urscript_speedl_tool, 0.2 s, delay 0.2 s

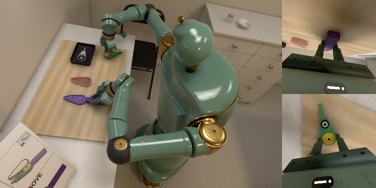R -73 761 843, 0 100 0, 47 0 -88, 45. L -110 763 509, -67 74 3, -5 0 -100, 27. Base. Camera 791, 13 79 59, 99 -16 0

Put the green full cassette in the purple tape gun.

speedl(in_tool([-0.012, 0.006, -0.046, 0.00, 0.00, -0.25]), a=5) # right
rq_move(174) # right
speedl(in_tool([0.000, 0.000, 0.000, 0.00, 0.00, 0.00]), a=5) # left
rq_move(255) # left
set_base([0.000, 0.000, 0.00])
